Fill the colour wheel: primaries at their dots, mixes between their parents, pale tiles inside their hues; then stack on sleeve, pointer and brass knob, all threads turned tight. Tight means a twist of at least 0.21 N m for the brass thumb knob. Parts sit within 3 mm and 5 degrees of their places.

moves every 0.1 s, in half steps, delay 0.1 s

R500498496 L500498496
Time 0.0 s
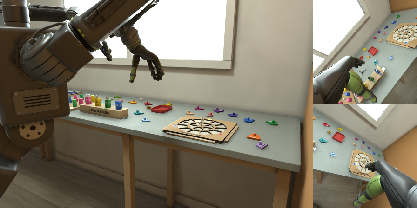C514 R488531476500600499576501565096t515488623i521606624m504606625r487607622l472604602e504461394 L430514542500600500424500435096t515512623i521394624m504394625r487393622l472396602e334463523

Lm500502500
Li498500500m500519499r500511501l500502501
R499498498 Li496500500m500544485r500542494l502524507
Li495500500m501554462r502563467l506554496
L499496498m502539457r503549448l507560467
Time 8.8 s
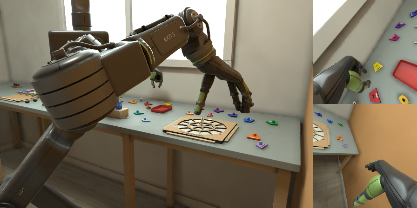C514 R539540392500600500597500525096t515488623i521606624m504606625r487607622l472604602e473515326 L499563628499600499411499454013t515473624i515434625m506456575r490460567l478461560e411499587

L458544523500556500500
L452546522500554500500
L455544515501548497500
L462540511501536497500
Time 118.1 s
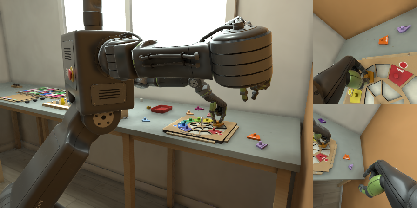C514 R574540432500600500587500550013t515527624i515567625m507544574r490540566l478539560e533505347 L572586514500600501400500493001t515464625i516440626m506457574r490460566l478461559e480540549

Lt501491496i501510496m500500497r500500497l501500497
hold
L496494500t501490497m500500497r500500497
L495476503501508497500i501508498m500500497r500500497l501500498
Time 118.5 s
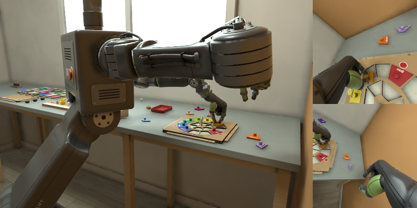C514 R574540432500600500587500550013t515527624i515567625m507544574r490540566l478539560e533505347 L572586514499600500400499493000t515464624i516442625m506456572r490460563l479461557e480540549

L496460509502518496500m500500497l501499498e499474517
L497466518505536497500m500500497r500500497l500500498
L497482525507552496500t501491497m500500497l500500498
L496494528506558494500m500500497r500499497l500500498
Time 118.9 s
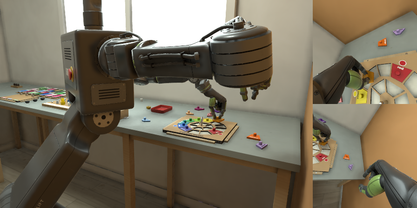C514 R574540432500600500587500550013t515527624i515567625m507544574r490540566l478539560e533505347 L572580516501600502400501508000t515463624i516441626m506456569r490460560l479460555e479536552

L497496525505556492500
L496502521503544493500m500500497r500499498l500499498
L498506515501530495500
L496512509502518496500
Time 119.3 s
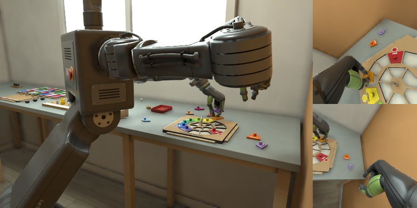C514 R574540433500600500587500550013t515527624i515567625m507544574r490540566l478539560e533505347 L572580521506600505411504545000t515463624i516441626m507456565r490459558l479460552e476535555

L496512505m500499498r500499499l500499499
L497508502500502500500
hold
hold
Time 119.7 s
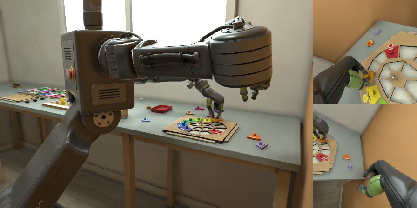C514 R574540432500600500587500550013t515527624i515567625m507544574r490540566l478539560e533505347 L571583522508600505415504552000t515463624i516441626m507455563r490458556l478458551e476536555

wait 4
L498502501
L499508503499498498500
L498510504
L497508502
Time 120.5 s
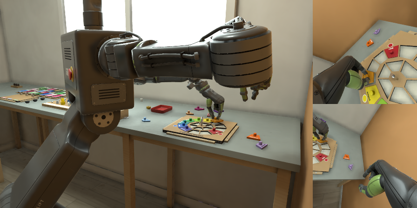C514 R574540432500600500587500550013t515527624i515567625m507544574r490540566l478539560e533505347 L572584522508600504415505552000t515463624i516441626m507455562r490458556l478458551e475537555

L498506501
L498508501
L495504499
L492500498498500501500
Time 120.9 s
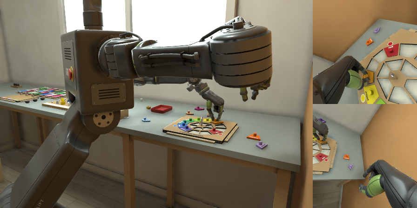C514 R574540432500600500587500550013t515527624i515567625m507544574r490540566l478539560e533505347 L572586523509600504414505551000t515463624i516441626m507455562r490458556l478458551e475538555

L496500500497500507500
L499504503493500511500
L501504502494500510500
L501502502497500507500
